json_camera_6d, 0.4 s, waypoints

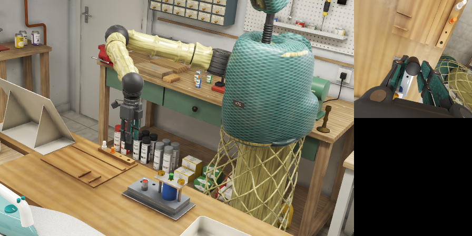R -194 75 1873, -9 91 40, 56 -28 78, 33. Camera 1042, 9 -91 -39
{"arm": {"position": [-0.194, 0.075, 1.873], "rotation": [-0.821, -0.299, 0.486, 0.563, -0.283, 0.777], "gripper": 0.033}}

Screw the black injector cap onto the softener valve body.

{"arm": {"position": [-0.119, 0.137, 1.785], "rotation": [-0.822, -0.295, 0.487, 0.562, -0.278, 0.779], "gripper": 0.027}}
